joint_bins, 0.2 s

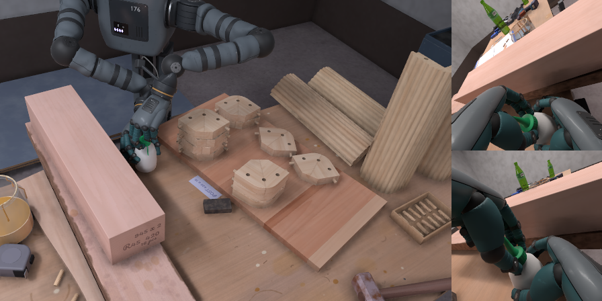R joints 80 -13 -119 93 -164 92 10, 448 172 50, 59 63 -51, 73 -68 0, 51, tips 17 13 124, 24 76 125, 8 80 124, -10 43 56, -22 41 51. L joints 103 63 -106 121 67 -54 45, 444 167 102, 0 1 -100, -93 36 0, 23, tips 16 -25 124, 24 -63 125, 7 -64 125, -10 -42 56, -22 -42 51. Torso joints 645. Camera 1313 502 921, -74 -9 -67, -21 97 10

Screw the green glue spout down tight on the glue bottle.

128 128 128 128 128 128 128 95 128 128 128 128 128 128 128 128 128 128 128 128 128 128 128 126 132 130 110 176 147 41 21 128 128 128 128 128 128 128 128 128 128 128 128 128 128 128 128
